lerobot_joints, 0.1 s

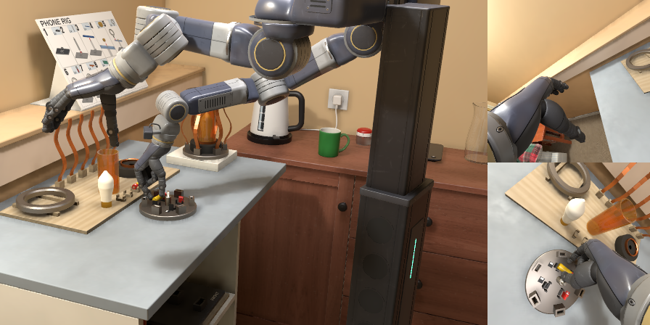R joints -15 59 -74 51 43 -71 53, 474 142 45, -35 -8 -93, 91 23 -36, 8, tips 15 35 124, 14 72 127, 7 45 65, -10 42 58, -21 41 52. L joints 10 94 84 120 -48 -101 -96, 312 518 321, 17 9 -98, -86 -47 -20, 96, tips 15 12 123, 21 -106 124, 4 -106 125, -13 -107 122, -28 -104 102. Torso joints 710. Base. Camera -532 1236 637, 53 -79 -32, -82 -57 4
{"right_j1.pos": -15.4, "right_j2.pos": 58.9, "right_j3.pos": -73.8, "right_j4.pos": 51.1, "right_j5.pos": 43.5, "right_j6.pos": -71.4, "right_j7.pos": 53.5, "right_grip.pos": 8, "right_thumb_x.pos": 15.3, "right_thumb_y.pos": 35.2, "right_thumb_z.pos": 124.3, "right_index_x.pos": 14.0, "right_index_y.pos": 71.8, "right_index_z.pos": 126.9, "right_middle_x.pos": 6.5, "right_middle_y.pos": 44.9, "right_middle_z.pos": 65.3, "right_ring_x.pos": -9.9, "right_ring_y.pos": 42.5, "right_ring_z.pos": 57.9, "right_little_x.pos": -21.0, "right_little_y.pos": 41.4, "right_little_z.pos": 52.3, "left_j1.pos": 10.0, "left_j2.pos": 93.8, "left_j3.pos": 84.1, "left_j4.pos": 120.5, "left_j5.pos": -47.9, "left_j6.pos": -101.2, "left_j7.pos": -95.7, "left_grip.pos": 100, "left_thumb_x.pos": 15.1, "left_thumb_y.pos": 12.0, "left_thumb_z.pos": 123.1, "left_index_x.pos": 21.1, "left_index_y.pos": -105.7, "left_index_z.pos": 124.2, "left_middle_x.pos": 4.0, "left_middle_y.pos": -106.2, "left_middle_z.pos": 125.3, "left_ring_x.pos": -12.6, "left_ring_y.pos": -106.9, "left_ring_z.pos": 121.5, "left_little_x.pos": -28.2, "left_little_y.pos": -104.4, "left_little_z.pos": 102.2, "t1.pos": 710.3, "forward.pos": 0.0, "left.pos": 0.0, "turn_left.pos": 0.0}

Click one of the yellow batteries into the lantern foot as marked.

{"right_j1.pos": -13.0, "right_j2.pos": 58.5, "right_j3.pos": -75.0, "right_j4.pos": 54.9, "right_j5.pos": 42.9, "right_j6.pos": -69.5, "right_j7.pos": 47.0, "right_grip.pos": 10, "right_thumb_x.pos": 15.3, "right_thumb_y.pos": 34.9, "right_thumb_z.pos": 124.4, "right_index_x.pos": 15.0, "right_index_y.pos": 71.8, "right_index_z.pos": 126.9, "right_middle_x.pos": 6.4, "right_middle_y.pos": 44.9, "right_middle_z.pos": 66.0, "right_ring_x.pos": -10.1, "right_ring_y.pos": 42.6, "right_ring_z.pos": 57.9, "right_little_x.pos": -20.4, "right_little_y.pos": 41.4, "right_little_z.pos": 52.3, "left_j1.pos": 10.0, "left_j2.pos": 93.9, "left_j3.pos": 84.1, "left_j4.pos": 120.6, "left_j5.pos": -48.0, "left_j6.pos": -101.3, "left_j7.pos": -95.8, "left_grip.pos": 100, "left_thumb_x.pos": 15.0, "left_thumb_y.pos": 12.0, "left_thumb_z.pos": 123.1, "left_index_x.pos": 21.1, "left_index_y.pos": -105.7, "left_index_z.pos": 124.2, "left_middle_x.pos": 4.0, "left_middle_y.pos": -106.2, "left_middle_z.pos": 125.3, "left_ring_x.pos": -12.6, "left_ring_y.pos": -106.9, "left_ring_z.pos": 121.5, "left_little_x.pos": -28.2, "left_little_y.pos": -104.4, "left_little_z.pos": 102.2, "t1.pos": 710.3, "forward.pos": 0.0, "left.pos": 0.0, "turn_left.pos": 0.0}
